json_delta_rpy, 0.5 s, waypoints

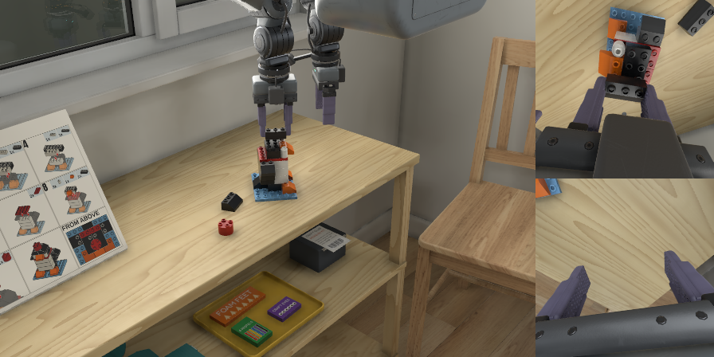R 340 -210 122, 0 0 -100, 76 -65 0, 94. L 328 -19 140, 2 -1 -100, 66 75 1, 46. Base. Camera -604 937 719, 63 -62 -47, -72 -70 -3

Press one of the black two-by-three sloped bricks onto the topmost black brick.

{"right": {"position": {"x": 0.6, "y": 0.6, "z": 0.2}, "rotation": {"roll": -0.4, "pitch": 0.2, "yaw": 0.0}}, "left": {"position": {"x": -1.4, "y": 1.4, "z": -6.0}, "rotation": {"roll": 0.0, "pitch": 0.1, "yaw": 0.1}, "grip": 0.39}, "base": {"forward": -0.5, "left": -0.1, "turn_left": 0.0}}
